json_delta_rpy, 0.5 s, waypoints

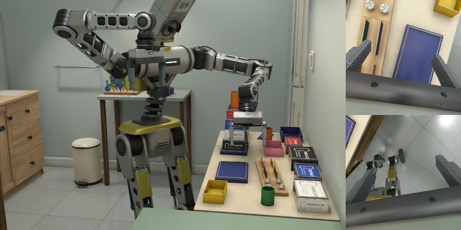R 362 -293 375, 0 0 -100, 0 -100 0, 110. L 496 71 126, 38 -37 -85, -72 -70 -1, 110. Base. Camera 1486 -1078 577, -76 61 -22, 62 78 -2

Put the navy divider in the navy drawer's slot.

{"right": {"position": {"x": 0.5, "y": 0.9, "z": -0.8}}, "left": {"position": {"x": 0.9, "y": 4.4, "z": -6.0}, "rotation": {"roll": 0.3, "pitch": 1.4, "yaw": 1.1}}, "base": {"forward": -0.2, "left": 0.1, "turn_left": 0.0}}
